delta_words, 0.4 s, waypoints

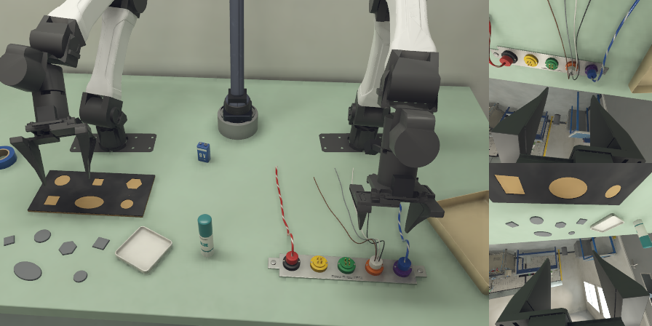R -336 586 606, 18 66 -73, 97 1 25, 75. L 236 595 496, -3 90 -44, 99 -2 -11, 75. Camera 699, 0 67 74, 100 0 0

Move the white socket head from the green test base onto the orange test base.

L right 1 up 7 away 10 tipaway 1
